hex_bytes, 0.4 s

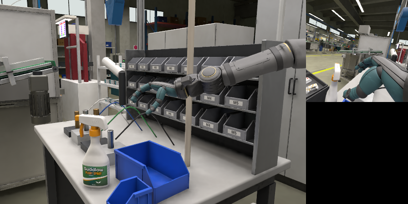R -34 133 713, -70 69 -20, -61 -43 66, 59, tips 12 3 104, 18 75 106, 3 75 105. Camera 1237, 0 17 99, 100 0 0

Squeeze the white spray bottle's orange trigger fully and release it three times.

8718A09D565590FAEE445800800800800800800800800800
